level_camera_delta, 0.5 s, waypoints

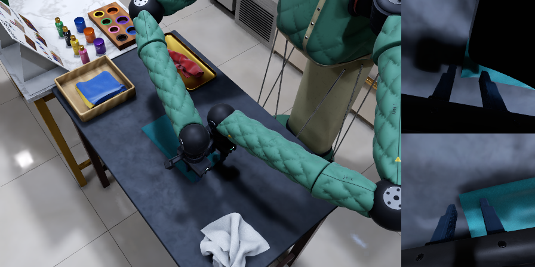R -21 1069 608, -3 100 4, -68 -4 73, 38. L 60 1068 682, -2 100 3, -68 -3 73, 38. Base. Camera 1104, 0 81 58, 100 0 0

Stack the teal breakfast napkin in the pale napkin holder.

R500523500499499500500 L500524500500500500500 B500500500
